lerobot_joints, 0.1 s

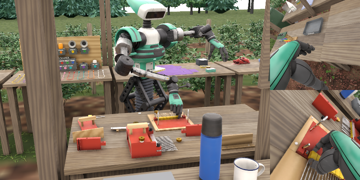R joints 63 47 -98 109 25 -84 111, 437 -197 865, -1 -3 -100, 81 -58 0, 7, tips 14 31 123, 16 63 125, 7 45 63, -10 43 56, -22 42 51. L joints 98 74 -86 129 67 -76 57, 437 232 1154, 0 0 -100, -100 0 0, 96, tips 15 12 123, 21 -106 124, 4 -106 125, -13 -107 122, -28 -104 102. Torso joints 366. Base. Camera 1408 -1510 1505, -69 67 -28, 71 71 -3
{"right_j1.pos": 63.0, "right_j2.pos": 47.3, "right_j3.pos": -97.5, "right_j4.pos": 108.7, "right_j5.pos": 25.3, "right_j6.pos": -83.6, "right_j7.pos": 111.1, "right_grip.pos": 8, "right_thumb_x.pos": 14.3, "right_thumb_y.pos": 31.3, "right_thumb_z.pos": 122.6, "right_index_x.pos": 15.5, "right_index_y.pos": 62.6, "right_index_z.pos": 124.8, "right_middle_x.pos": 6.5, "right_middle_y.pos": 44.6, "right_middle_z.pos": 62.8, "right_ring_x.pos": -10.1, "right_ring_y.pos": 43.4, "right_ring_z.pos": 55.7, "right_little_x.pos": -21.9, "right_little_y.pos": 41.9, "right_little_z.pos": 50.8, "left_j1.pos": 98.2, "left_j2.pos": 74.4, "left_j3.pos": -86.1, "left_j4.pos": 128.5, "left_j5.pos": 67.5, "left_j6.pos": -75.6, "left_j7.pos": 56.8, "left_grip.pos": 100, "left_thumb_x.pos": 15.1, "left_thumb_y.pos": 12.0, "left_thumb_z.pos": 123.1, "left_index_x.pos": 21.1, "left_index_y.pos": -105.7, "left_index_z.pos": 124.2, "left_middle_x.pos": 4.0, "left_middle_y.pos": -106.2, "left_middle_z.pos": 125.3, "left_ring_x.pos": -12.5, "left_ring_y.pos": -106.9, "left_ring_z.pos": 121.5, "left_little_x.pos": -28.1, "left_little_y.pos": -104.4, "left_little_z.pos": 102.2, "t1.pos": 365.9, "forward.pos": 0.0, "left.pos": 0.0, "turn_left.pos": 0.0}

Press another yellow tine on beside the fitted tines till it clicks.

{"right_j1.pos": 62.0, "right_j2.pos": 46.6, "right_j3.pos": -98.2, "right_j4.pos": 106.8, "right_j5.pos": 24.4, "right_j6.pos": -82.2, "right_j7.pos": 111.5, "right_grip.pos": 0, "right_thumb_x.pos": 16.9, "right_thumb_y.pos": 47.3, "right_thumb_z.pos": 117.8, "right_index_x.pos": 18.6, "right_index_y.pos": 44.5, "right_index_z.pos": 118.6, "right_middle_x.pos": 6.5, "right_middle_y.pos": 44.7, "right_middle_z.pos": 62.8, "right_ring_x.pos": -10.3, "right_ring_y.pos": 43.6, "right_ring_z.pos": 55.5, "right_little_x.pos": -21.2, "right_little_y.pos": 41.1, "right_little_z.pos": 51.4, "left_j1.pos": 98.2, "left_j2.pos": 73.7, "left_j3.pos": -86.1, "left_j4.pos": 127.9, "left_j5.pos": 67.5, "left_j6.pos": -75.7, "left_j7.pos": 56.7, "left_grip.pos": 100, "left_thumb_x.pos": 15.1, "left_thumb_y.pos": 12.0, "left_thumb_z.pos": 123.1, "left_index_x.pos": 21.1, "left_index_y.pos": -105.7, "left_index_z.pos": 124.2, "left_middle_x.pos": 4.0, "left_middle_y.pos": -106.2, "left_middle_z.pos": 125.3, "left_ring_x.pos": -12.5, "left_ring_y.pos": -106.9, "left_ring_z.pos": 121.5, "left_little_x.pos": -28.1, "left_little_y.pos": -104.4, "left_little_z.pos": 102.2, "t1.pos": 365.4, "forward.pos": 0.1, "left.pos": 0.1, "turn_left.pos": 0.0}
